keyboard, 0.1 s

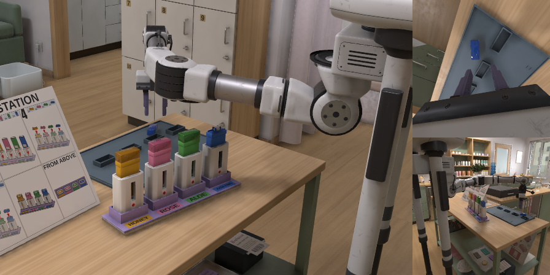R -124 610 1618, 1 100 0, 100 -1 8, 41. Base. Camera 702, 2 39 92, 100 -5 0

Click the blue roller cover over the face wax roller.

> a3 f5 w8 e3
